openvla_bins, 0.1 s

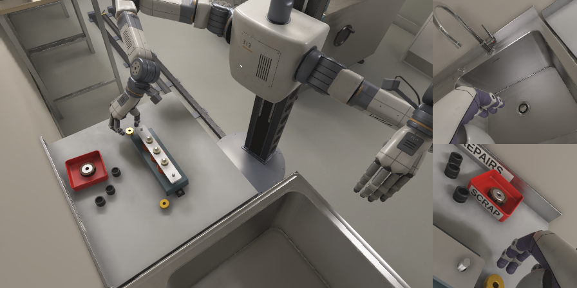R -309 -59 995, -5 58 81, -82 44 -37, 40, tips 15 19 125, 24 74 126, 6 75 125, -10 40 66, -21 39 60. L 365 70 665, -5 58 81, 67 -58 46, 96, tips 15 12 123, 21 -106 124, 4 -106 125, -13 -107 122, -28 -104 102. Base. Camera 1673, 5 -58 -81

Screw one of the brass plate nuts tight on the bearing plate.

128 130 131 128 128 128 77 128 129 128 128 127 128 128 127 128 128 128 128 128 128 128 128 128 128 128 128 128 255 128 128 128 128 128 128 128 128 128 128 128 128 128 128 128 128 128 128
